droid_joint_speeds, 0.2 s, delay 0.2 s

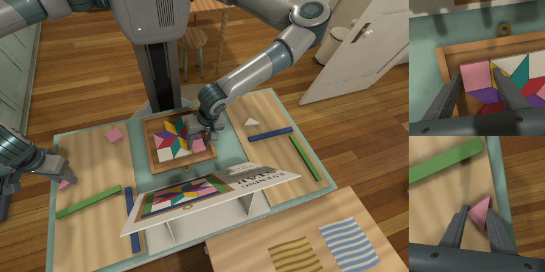R joints 89 64 -103 102 -93 77 -120, 569 -435 25, 0 0 -100, -37 -93 0, 35. L joints 95 24 -112 104 92 -62 78, 570 39 30, 0 -15 -99, -1 -99 15, 62. Torso joints 708. Base. Camera 903 -83 701, -47 20 -86, 31 95 5

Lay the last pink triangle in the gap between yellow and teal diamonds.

[0.16, 0.03, 0.08, 0.24, 0.04, 0.17, 0.35, 1.00, 0.19, 0.04, 0.02, 0.06, 0.15, -0.19, -0.25, 0.52, -0.001, 0.000, 0.000, 0.00]
